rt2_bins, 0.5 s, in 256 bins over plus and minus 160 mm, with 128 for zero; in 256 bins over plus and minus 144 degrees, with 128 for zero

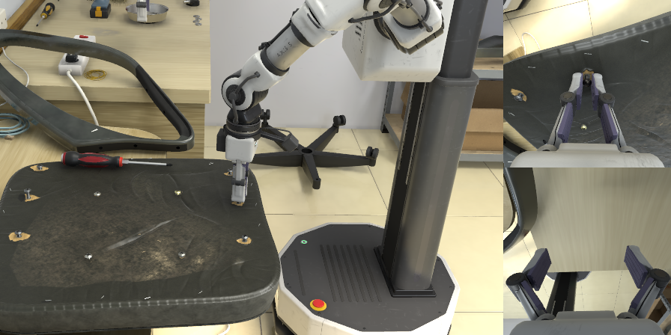R 680 -248 239, 0 0 -100, 0 -100 0, 96. L 437 466 101, 0 1 -100, 23 97 1, 12. Camera 516 1561 767, -8 -87 -49, -100 6 5

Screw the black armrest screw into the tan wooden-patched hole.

0 128 128 128 128 128 128 0 129 128 128 128 128 184 184
